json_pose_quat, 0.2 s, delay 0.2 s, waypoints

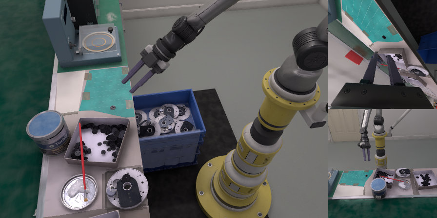R 504 -87 876, 72 12 -69, -52 74 -42, 27. Camera 512 498 1474, -13 -61 -78, -98 18 2
{"arm": {"position": [0.504, -0.087, 0.876], "rotation": [0.387, -0.347, 0.850, -0.087], "gripper": 0.027}}

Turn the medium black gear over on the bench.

{"arm": {"position": [0.538, -0.107, 0.823], "rotation": [0.452, -0.112, 0.884, 0.040]}}
